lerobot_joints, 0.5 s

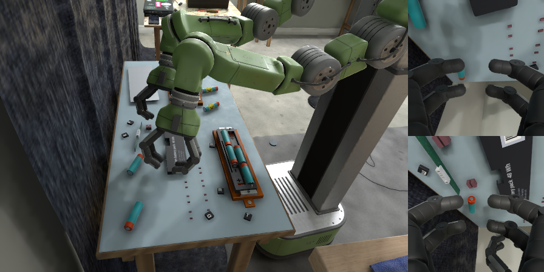R joints -22 36 23 43 42 -87 -107, 691 120 74, 33 42 -85, -87 48 -10, 27, tips 19 -22 131, 18 21 130, -18 21 131, -18 -21 131. L joints 2 24 32 50 16 -107 5, 691 297 73, 30 32 -90, -89 43 -15, 27, tips 19 22 131, 18 -21 130, -18 -21 130, -18 21 130. Torso joints 694. Base. Camera 752 719 522, -25 -73 -63, -96 27 7
{"right_j1.pos": -22.0, "right_j2.pos": 35.5, "right_j3.pos": 22.9, "right_j4.pos": 42.6, "right_j5.pos": 41.5, "right_j6.pos": -86.6, "right_j7.pos": -106.8, "right_grip.pos": 21, "right_thumb_x.pos": 18.6, "right_thumb_y.pos": -21.6, "right_thumb_z.pos": 130.8, "right_index_x.pos": 18.4, "right_index_y.pos": 21.4, "right_index_z.pos": 130.3, "right_middle_x.pos": -18.4, "right_middle_y.pos": 21.3, "right_middle_z.pos": 130.5, "right_ring_x.pos": -18.4, "right_ring_y.pos": -21.3, "right_ring_z.pos": 130.6, "left_j1.pos": 2.1, "left_j2.pos": 24.5, "left_j3.pos": 32.3, "left_j4.pos": 50.4, "left_j5.pos": 16.1, "left_j6.pos": -106.6, "left_j7.pos": 5.3, "left_grip.pos": 21, "left_thumb_x.pos": 18.6, "left_thumb_y.pos": 21.8, "left_thumb_z.pos": 130.7, "left_index_x.pos": 18.4, "left_index_y.pos": -21.1, "left_index_z.pos": 130.3, "left_middle_x.pos": -18.4, "left_middle_y.pos": -20.6, "left_middle_z.pos": 130.4, "left_ring_x.pos": -18.4, "left_ring_y.pos": 21.2, "left_ring_z.pos": 130.3, "t1.pos": 694.1, "forward.pos": 0.0, "left.pos": 0.0, "turn_left.pos": 0.0}

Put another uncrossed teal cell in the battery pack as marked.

{"right_j1.pos": -21.4, "right_j2.pos": 36.4, "right_j3.pos": 22.2, "right_j4.pos": 41.9, "right_j5.pos": 41.4, "right_j6.pos": -85.8, "right_j7.pos": -107.8, "right_grip.pos": 21, "right_thumb_x.pos": 18.5, "right_thumb_y.pos": -21.1, "right_thumb_z.pos": 130.5, "right_index_x.pos": 18.4, "right_index_y.pos": 21.0, "right_index_z.pos": 130.2, "right_middle_x.pos": -18.4, "right_middle_y.pos": 20.9, "right_middle_z.pos": 130.3, "right_ring_x.pos": -18.4, "right_ring_y.pos": -20.7, "right_ring_z.pos": 130.6, "left_j1.pos": -0.2, "left_j2.pos": 30.4, "left_j3.pos": 28.1, "left_j4.pos": 45.2, "left_j5.pos": 13.2, "left_j6.pos": -102.0, "left_j7.pos": 8.2, "left_grip.pos": 22, "left_thumb_x.pos": 18.6, "left_thumb_y.pos": 21.7, "left_thumb_z.pos": 130.9, "left_index_x.pos": 18.4, "left_index_y.pos": -21.8, "left_index_z.pos": 130.6, "left_middle_x.pos": -18.4, "left_middle_y.pos": -21.1, "left_middle_z.pos": 130.6, "left_ring_x.pos": -18.4, "left_ring_y.pos": 21.9, "left_ring_z.pos": 130.5, "t1.pos": 694.1, "forward.pos": 0.0, "left.pos": 0.0, "turn_left.pos": 0.0}
